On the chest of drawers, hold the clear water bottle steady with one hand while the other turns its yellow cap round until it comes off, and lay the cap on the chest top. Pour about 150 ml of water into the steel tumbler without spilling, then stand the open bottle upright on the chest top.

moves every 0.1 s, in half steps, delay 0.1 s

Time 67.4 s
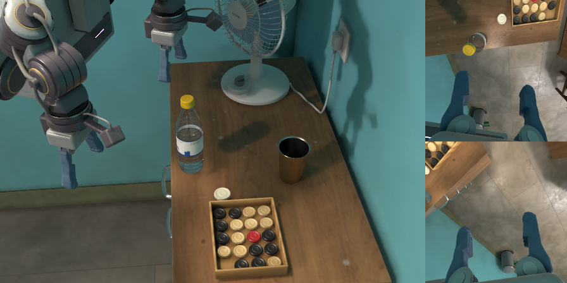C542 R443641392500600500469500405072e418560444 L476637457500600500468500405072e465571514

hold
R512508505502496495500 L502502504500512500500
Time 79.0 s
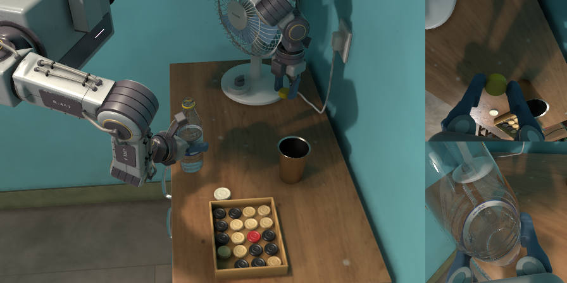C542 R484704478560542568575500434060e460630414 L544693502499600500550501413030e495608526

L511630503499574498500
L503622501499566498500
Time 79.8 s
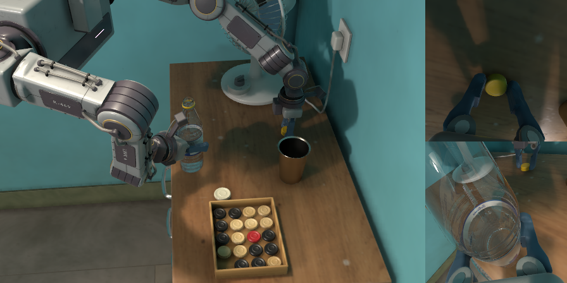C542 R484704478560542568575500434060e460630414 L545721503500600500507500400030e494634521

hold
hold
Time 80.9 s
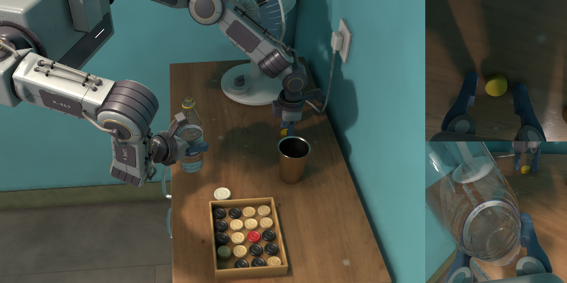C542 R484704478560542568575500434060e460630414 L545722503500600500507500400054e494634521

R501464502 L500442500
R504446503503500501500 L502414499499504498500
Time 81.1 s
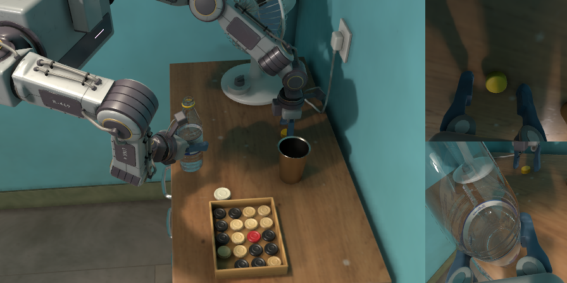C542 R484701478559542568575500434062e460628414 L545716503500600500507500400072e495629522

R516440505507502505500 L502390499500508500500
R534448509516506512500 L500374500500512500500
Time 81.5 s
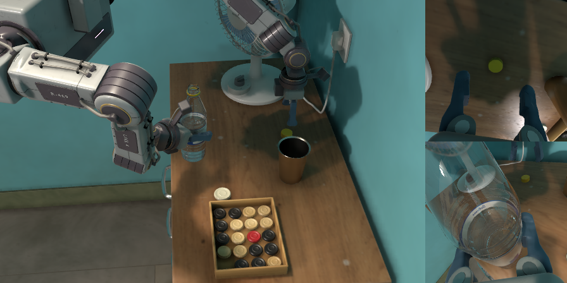C542 R490693480558541570573512433065e460619414 L545696503501600500500500400072e495611524

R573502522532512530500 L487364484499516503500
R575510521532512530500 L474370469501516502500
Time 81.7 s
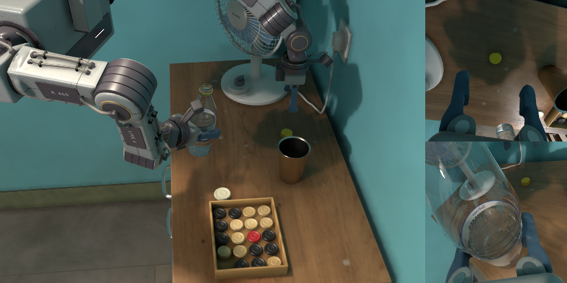C542 R496693482557538572569524432065e460620415 L544685501501600500496500400072e493602525

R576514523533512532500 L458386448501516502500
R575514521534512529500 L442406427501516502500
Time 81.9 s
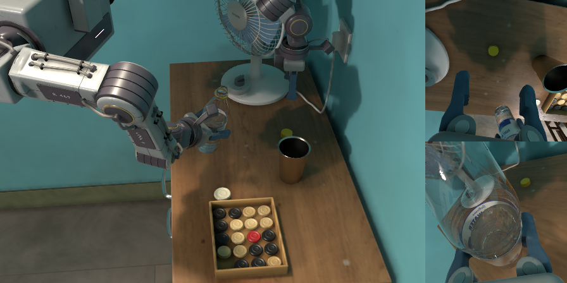C542 R502695484556537574565537433065e460622415 L541675497501600500491500400072e490595524

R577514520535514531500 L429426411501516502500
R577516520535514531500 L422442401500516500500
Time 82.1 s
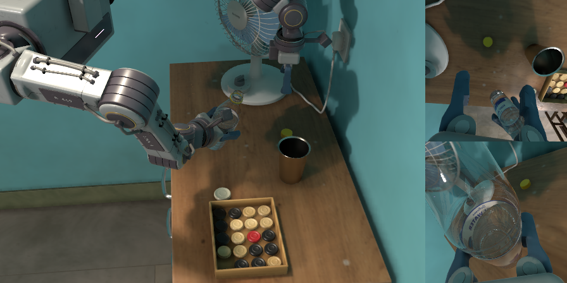C542 R507696485556534575560545435064e461627416 L536671492500600500488500401072e487590522

R577514520533514532500 L416452395500516500500
R578516522532514530500 L415456393501516502500
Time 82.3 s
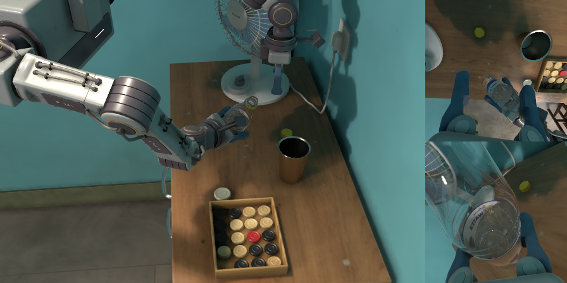C542 R513697487556532577553557438061e460632418 L530667483501600500483500401072e483586519

R576514523532512530500 L420460398499516503500
R571514523534512529500 L428464409499514503500
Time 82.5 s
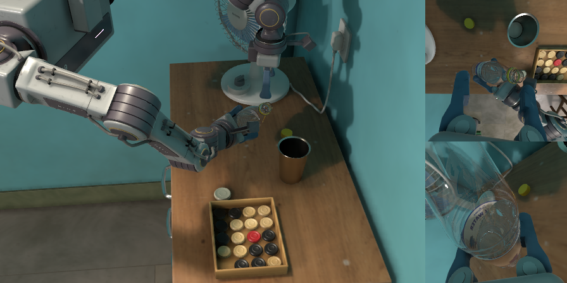C542 R520698489556530578546567442060e460637420 L523663475501600500479501402072e479584515

R556512520534510529500 L441472425498512501500
R535508518533508528500 L454478443
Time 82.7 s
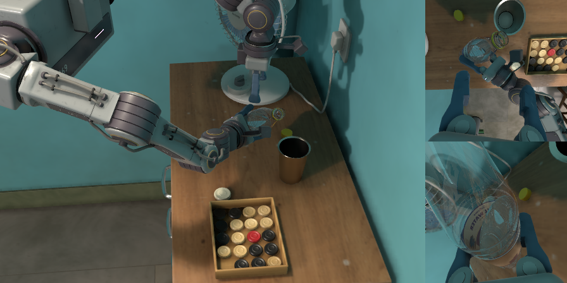C542 R525699491555527579538576447060e459643424 L518660468500600500475500403072e477583512

R513506516530506522500 L470486462500506500500
R500504513526504518500
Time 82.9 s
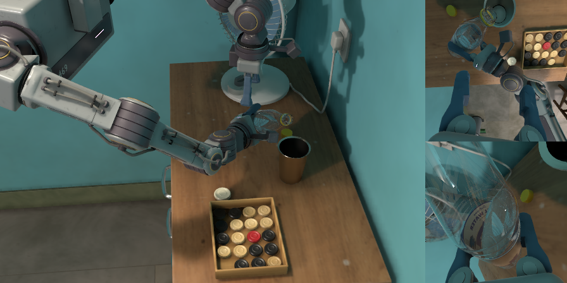C542 R527700492555523580530584455060e457648426 L514659464501600500473500404072e475582510

R497502511518502513500
R497500506511500508500
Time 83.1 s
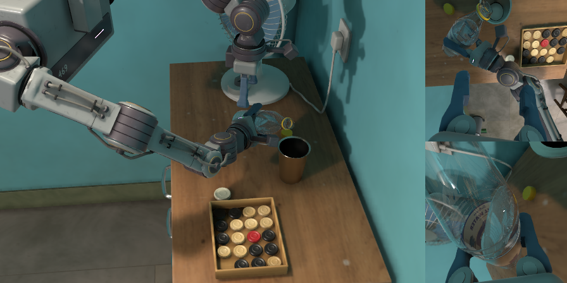C542 R527700493555521581527587460060e456650427 L514659463500600500473500404072e474582509

hold
L500500500
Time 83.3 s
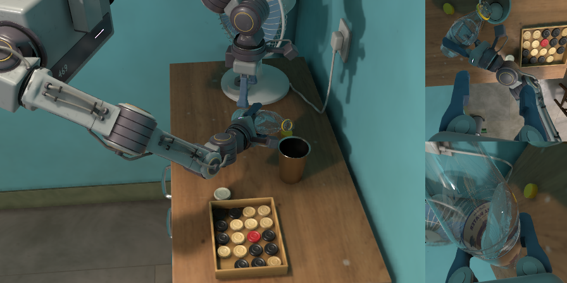C542 R526700493554520582526588461060e456651427 L514659463500600500473500404072e474582509

hold
hold
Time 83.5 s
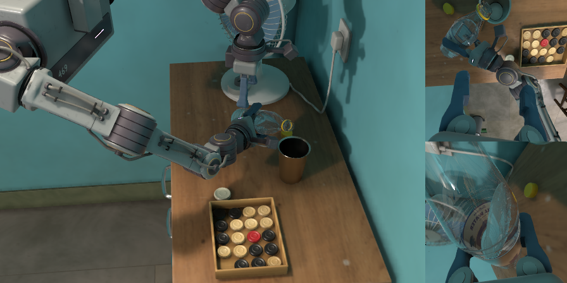C542 R526700493554520582526588461060e456651427 L514659463500600500473500404072e474582509

R499496503506502503500
R498492505513502507500
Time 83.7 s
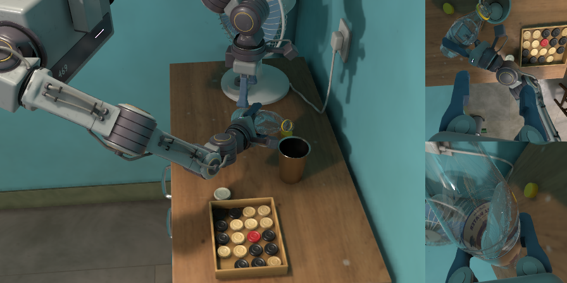C542 R526700494554519582525589462060e456651427 L514659463500600500473500404072e474582509

R498486508523504513500
R496482509527504517500
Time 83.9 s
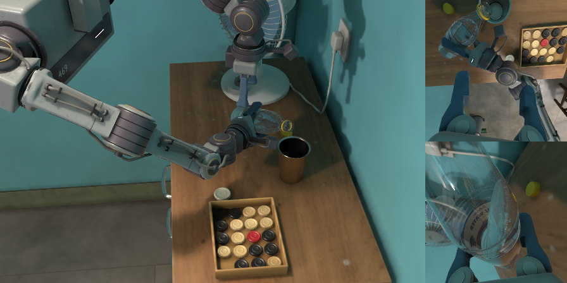C542 R526699494554517582523591466060e455652427 L514659463500600500473500404072e474582509

R496476509532504521500
R497470506534502520500
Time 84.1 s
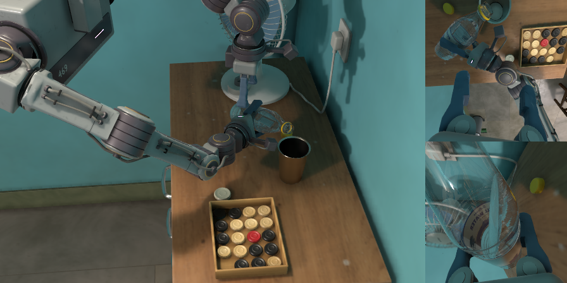C542 R526697495555512583516596476060e455653427 L514659463500600500473500404072e474582509

R498468505534502520500
R499466503532500521500
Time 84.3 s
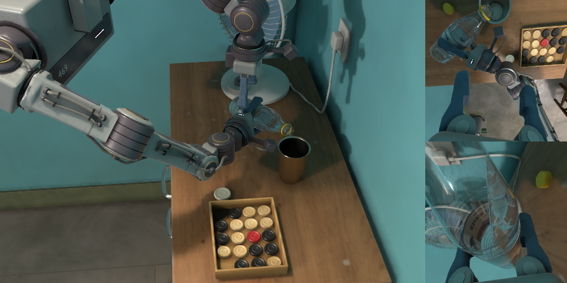C542 R526695495555508583512598483061e454654427 L514659463500600500473500404072e474582509

R499470503526500518500
R500478500518500513500
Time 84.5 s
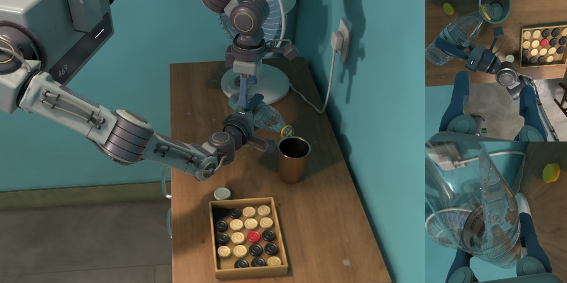C542 R525692496554504584506599491061e454654426 L514659463500600500473500404072e474582509

R500486500
R500494500505500502500
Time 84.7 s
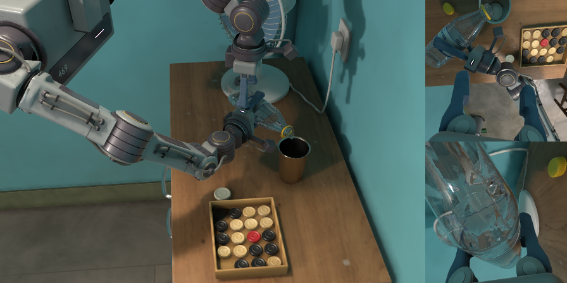C542 R525691496554503584503600495061e454654426 L514659463500600500473500404072e474582509

R501496502503500501500
hold
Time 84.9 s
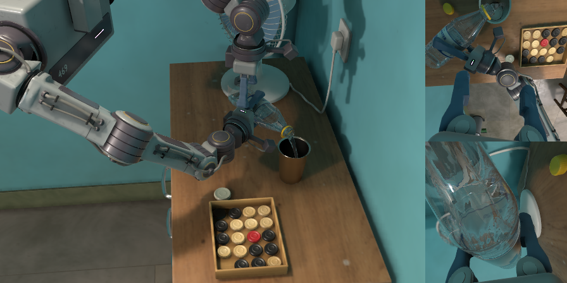C542 R525691496554502584503600496060e454655426 L514659463500600500473500404072e474582509

hold
R500498500
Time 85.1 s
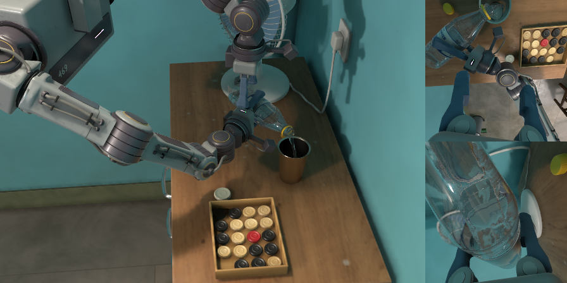C542 R525691496554502584503600496060e454655426 L514659463500600500473500404072e474582509

R500496500501500502500
hold
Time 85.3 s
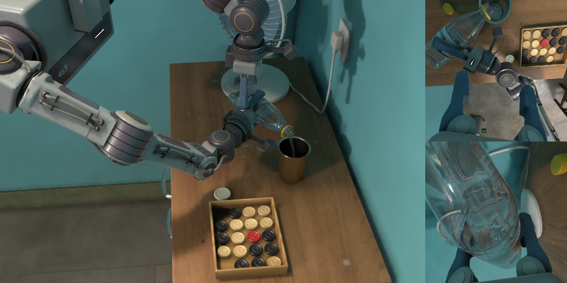C542 R525690496554502584502600496060e454654426 L514659463500600500473500404072e474582509

hold
hold
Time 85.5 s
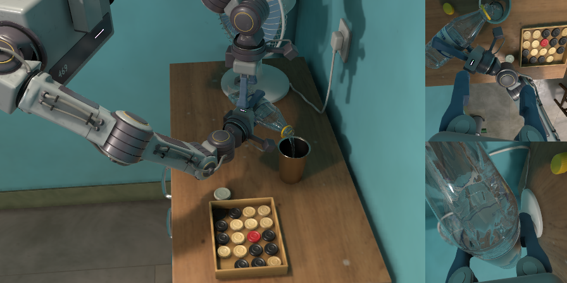C542 R525690496554502584502600497060e454654425 L514659463500600500473500404072e474582509

R500498500502500499500
R500498500503500501500
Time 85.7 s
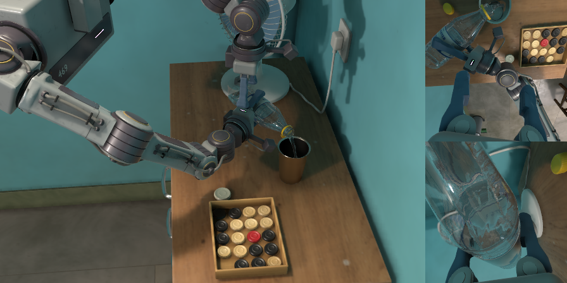C542 R525690496554501584502600497060e454654425 L514659463500600500473500404072e474582509

R500498500
R500498500
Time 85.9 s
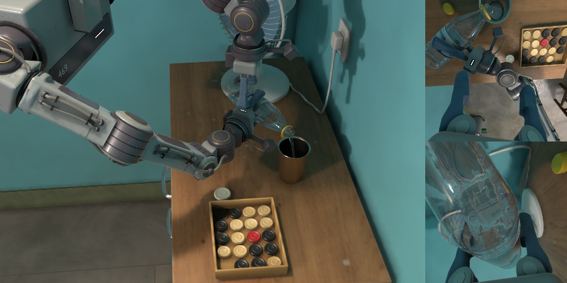C542 R525690496554501584502600498060e454655426 L514659463500600500473500404072e474582509

hold
R500496500
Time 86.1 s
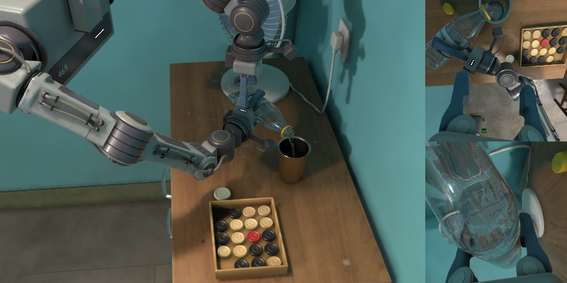C542 R525690496554501584502600498060e454655425 L514659463500600500473500404072e474582509

R500496500501500502500
hold
